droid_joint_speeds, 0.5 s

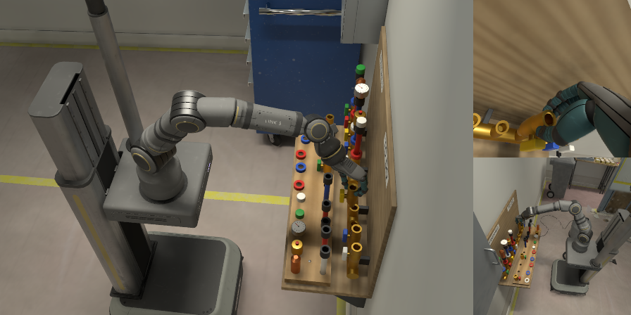R joints 26 29 32 84 -50 42 54, 619 -57 218, 5 -3 -100, 89 -45 6, 19, tips 13 22 104, 20 54 106, 5 52 105. Torso joints 452. Base. Camera 516 -925 1348, -15 64 -76, 99 15 -7

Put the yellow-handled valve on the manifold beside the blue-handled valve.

[0.00, 0.11, -0.08, -0.03, -0.04, -0.11, 0.00, 0.95, 0.000, 0.000, 0.000, 0.000, 0.000, 0.000, 0.000, 0.000, 0.000, 0.000, 0.000, 0.000, 0.000]
